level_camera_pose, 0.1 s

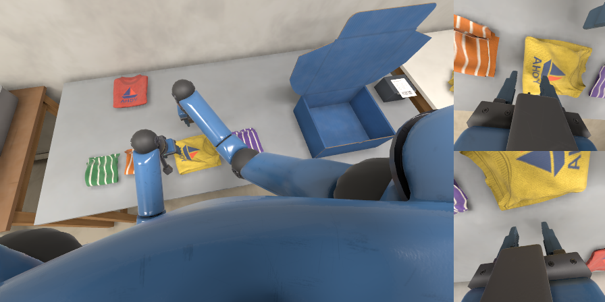R -144 703 452, 0 99 10, -98 2 -20, 50. L -229 704 300, 6 97 25, 97 -12 23, 50. Base. Camera 1594, 0 92 40, 100 0 0
R464676363500599510402502480050 L443676325506597525597488523050 B500500500

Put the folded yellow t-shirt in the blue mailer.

R459676358503599510403506477050 L444677321508597525596486525050
